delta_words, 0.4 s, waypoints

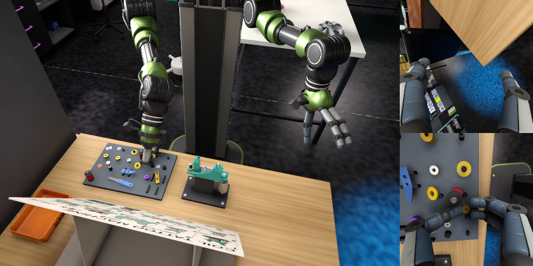R -154 672 545, -11 99 6, 18 -4 98, 11, tips 0 -15 129, 12 14 131, -12 14 130. L 342 525 480, 20 72 -66, -21 69 69, 126, tips 0 75 145, 12 -74 147, -12 -74 147. Base. Camera 1533, 1 72 69, 100 -1 0

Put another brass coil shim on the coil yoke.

R right 1 down 4 ccw 1 open 1t500499501i500499499m500500500 L right 0 tipaway 0i500500500m500500500 B499500500
